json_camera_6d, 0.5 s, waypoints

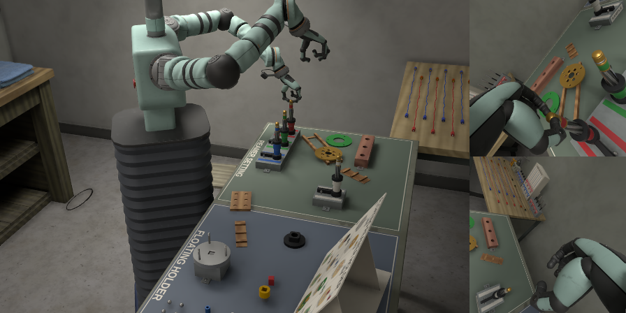R 245 -290 1647, 4 87 49, 98 -12 14, 14, tips 14 21 91, 14 58 92, 5 36 62. L 234 -221 2195, 2 87 49, -88 -21 42, 3, tips 20 -27 90, 15 -48 92, 5 -36 56. Base. Camera 1952, -3 -87 -49
{"right": {"position": [0.245, -0.290, 1.647], "rotation": [-0.179, -0.477, 0.861, 0.983, -0.119, 0.139], "gripper": 0.014, "thumb": [0.014, 0.021, 0.091], "index": [0.014, 0.058, 0.092], "middle": [0.005, 0.036, 0.062]}, "left": {"position": [0.234, -0.221, 2.195], "rotation": [-0.470, 0.446, -0.762, -0.882, -0.214, 0.419], "gripper": 0.003, "thumb": [0.020, -0.027, 0.090], "index": [0.015, -0.048, 0.092], "middle": [0.005, -0.036, 0.056]}, "base": [0.000, 0.000, 0.000]}

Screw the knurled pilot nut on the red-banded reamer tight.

{"right": {"position": [0.246, -0.289, 1.647], "rotation": [-0.179, -0.477, 0.861, 0.983, -0.118, 0.139], "gripper": 0.014, "thumb": [0.014, 0.020, 0.091], "index": [0.014, 0.058, 0.092], "middle": [0.005, 0.036, 0.062]}, "left": {"position": [0.236, -0.221, 2.195], "rotation": [-0.653, 0.385, -0.652, -0.757, -0.298, 0.582], "gripper": 0.000, "thumb": [0.016, -0.043, 0.081], "index": [0.019, -0.033, 0.081], "middle": [0.005, -0.037, 0.054]}, "base": [0.000, 0.000, 0.000]}
